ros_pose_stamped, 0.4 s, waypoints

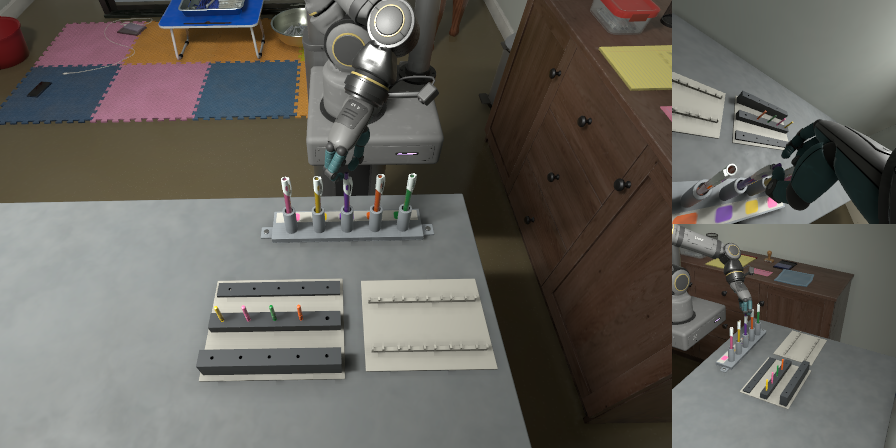R 385 -23 147, 8 -6 -100, 77 -64 10, 7, tips 14 26 90, 15 53 92, 6 37 62. Base. Camera 839 -30 602, -62 -1 -79, 0 100 -2
pose: {position: {x: 0.3846, y: -0.0232, z: 0.1465}, orientation: {x: 0.904, y: 0.425, z: 0.021, w: 0.044}}
gripper: {position: 0.0068}
thumb: {thumb_x: 0.0145, thumb_y: 0.0257, thumb_z: 0.0904}
index: {index_x: 0.0150, index_y: 0.0535, index_z: 0.0917}
middle: {middle_x: 0.0055, middle_y: 0.0367, middle_z: 0.0619}
base: {forward: 0.0000, left: 0.0000, turn_left: 0.000}

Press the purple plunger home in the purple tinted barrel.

pose: {position: {x: 0.3851, y: -0.0231, z: 0.1430}, orientation: {x: 0.904, y: 0.424, z: 0.021, w: 0.044}}
gripper: {position: 0.0065}
thumb: {thumb_x: 0.0145, thumb_y: 0.0258, thumb_z: 0.0904}
index: {index_x: 0.0150, index_y: 0.0534, index_z: 0.0921}
middle: {middle_x: 0.0055, middle_y: 0.0368, middle_z: 0.0620}
base: {forward: 0.0001, left: 0.0000, turn_left: 0.000}
